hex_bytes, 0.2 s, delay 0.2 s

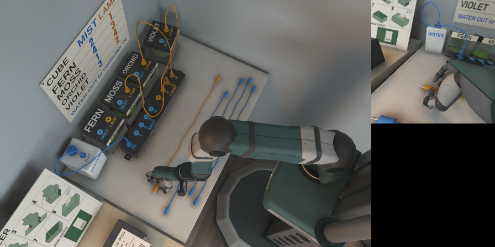R -94 1348 262, -33 85 -41, -81 -2 59, 12, tips 17 28 107, 17 66 108, 6 43 74. Base. Camera 1361, 1 93 37, 100 -2 0

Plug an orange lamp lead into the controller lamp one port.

7E2801829800800800DF7800800800800800800800800800800800800
